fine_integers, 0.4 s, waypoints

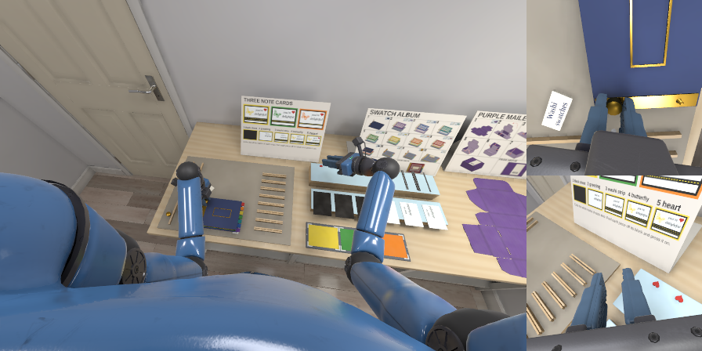R 630 -151 197, 46 67 -58, 78 -62 -10, 22. L 413 338 61, 0 0 -100, -98 18 0, 20. Base. Head 11 57. Camera 99 14 843, 53 11 -84, 20 -98 0
63001,-15107,19684,-22190,-10039,-10779,2232,41284,33832,6080,20088,-24123,20,1981,0,0,0,1994,9991

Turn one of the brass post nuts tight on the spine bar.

62979,-15129,19694,-22187,-10039,-10783,2232,41201,33801,6140,14847,-27660,20,0,6,-11,-3,1981,9994
